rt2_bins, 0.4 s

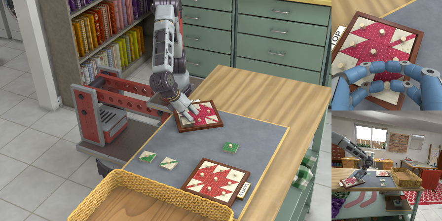R 602 -359 56, 24 47 -85, 88 -48 -1, 0, tips 18 -8 130, 18 5 130, -18 12 131, -18 -12 130. Base. Camera 1345 -1745 1154, -44 70 -56, 87 50 -6

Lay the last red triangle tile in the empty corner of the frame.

0 127 126 123 128 128 120 255 128 128 128 128 128 128 128 128 128 128 128 128 128 128 128
